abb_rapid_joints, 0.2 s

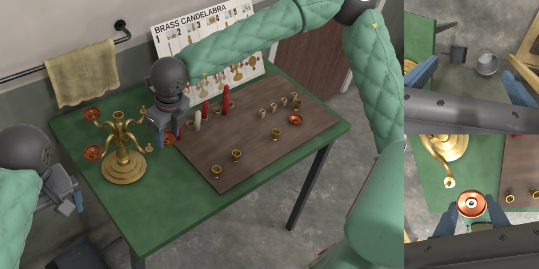R joints 127 18 -106 108 -59 77 70, 616 110 210, 1 0 -100, 19 -98 0, 47. L joints 158 79 -125 123 117 -110 45, 499 470 301, 0 0 -100, 0 100 0, 110. Torso joints 441. Base. Camera 21 532 1019, 50 -46 -74, -62 -78 7
T_ROB_R: MoveAbsJ [126.7,18.0,-106.4,108.1,-58.7,76.6,70.2], vmax, fine, tool0;
T_ROB_R: g_MoveTo 47.3;
T_ROB_L: MoveAbsJ [158.0,79.1,-125.3,122.8,117.1,-110.3,44.8], vmax, fine, tool0;
T_ROB_L: g_MoveTo 110.0;
Set_torso [440.6];
Set_base [0.0,0.0,0.0];

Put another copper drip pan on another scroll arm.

T_ROB_R: MoveAbsJ [126.2,14.8,-105.8,104.6,-58.3,76.8,70.2], vmax, fine, tool0;
T_ROB_R: g_MoveTo 44.7;
T_ROB_L: MoveAbsJ [158.0,79.1,-125.3,122.9,117.1,-110.2,44.8], vmax, fine, tool0;
Set_torso [441.6];
Set_base [-0.1,0.1,0.0];
